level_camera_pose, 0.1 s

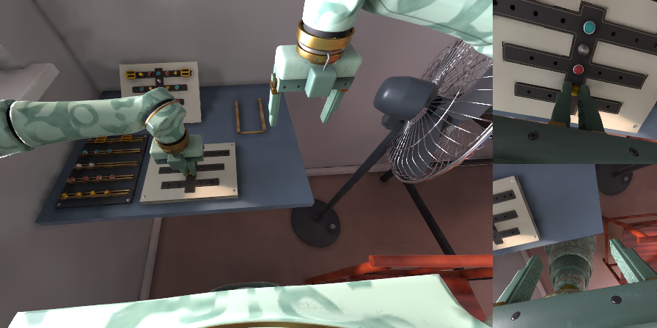R 101 262 282, 0 100 0, 100 0 8, 90. L -157 465 288, 2 100 1, 100 -2 8, 10. Base. Camera 504, 0 83 55, 100 0 0
R525566320500600500600500508090 L461616322502600501600498508010 B500500500

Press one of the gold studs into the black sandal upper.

L461616322501600501600499508000
